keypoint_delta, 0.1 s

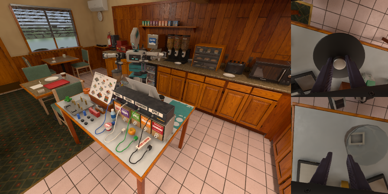R -412 669 1893, -1 100 0, 80 1 -60, 37. L -29 623 1791, -4 98 -20, 97 0 -22, 31. Base. Camera 900, 0 52 86, 100 -1 0

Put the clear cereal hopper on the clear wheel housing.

R527510513502501499503499500 L500499500491501502510501498 B500500500
